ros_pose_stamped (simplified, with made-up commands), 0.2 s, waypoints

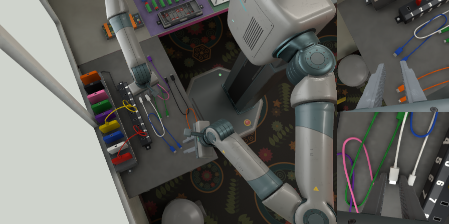R 516 -71 13, 0 0 -100, 99 13 0, 25. L 467 261 170, 32 -12 -94, -36 -93 0, 30. Base. Camera 609 388 1226, -12 -27 -96, -91 42 0
right_pose: {position: {x: 0.5165, y: -0.0708, z: 0.0126}, orientation: {x: -0.658, y: -0.753, z: 0.000, w: 0.002}}
right_gripper: {position: 0.0247}
left_pose: {position: {x: 0.4674, y: 0.2611, z: 0.1702}, orientation: {x: 0.968, y: -0.180, z: 0.172, w: 0.033}}
left_gripper: {position: 0.0297}
base: {forward: 0.0000, left: 0.0000, turn_left: 0.000}

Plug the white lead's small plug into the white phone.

right_pose: {position: {x: 0.5164, y: -0.0710, z: 0.0126}, orientation: {x: -0.658, y: -0.753, z: -0.001, w: 0.002}}
right_gripper: {position: 0.0000}
left_pose: {position: {x: 0.4678, y: 0.2609, z: 0.1699}, orientation: {x: 0.968, y: -0.179, z: 0.171, w: 0.033}}
base: {forward: -0.0004, left: 0.0006, turn_left: 0.000}
